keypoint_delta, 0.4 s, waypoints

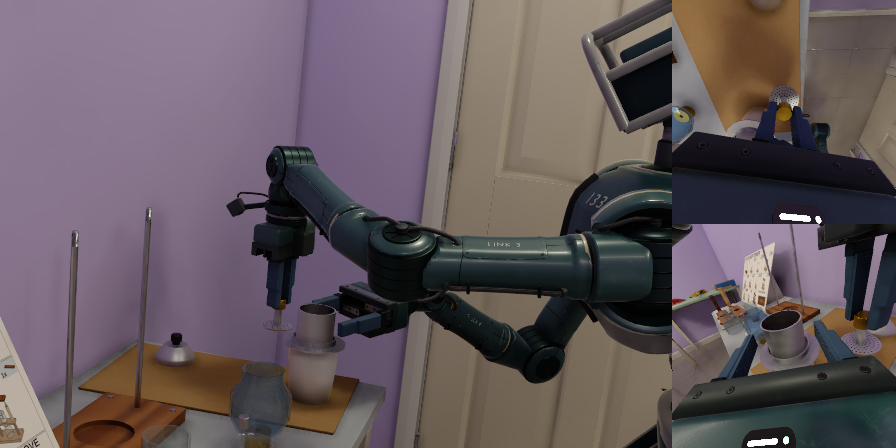R 24 390 1240, -75 9 -65, -65 0 76, 80. L -51 384 1311, 0 100 0, 49 0 87, 21. Base. Camera 515, 2 19 98, 99 -10 0

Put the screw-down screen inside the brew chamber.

R483502485499500500500501500 L512444482487499493514499504 B500500500
